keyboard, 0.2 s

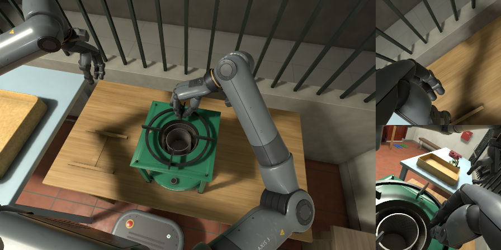R -11 516 331, -19 97 -17, -98 -16 15, 0, tips 17 40 123, 24 54 125, 6 54 124, -13 53 120. L -304 491 456, -2 90 -43, -16 -42 -89, 29, tips 17 -24 124, 26 -69 125, 6 -69 125, -13 -40 66. Base. Camera 1520, 1 87 49, 100 -1 0

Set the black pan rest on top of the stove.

R> d1 f1 w1
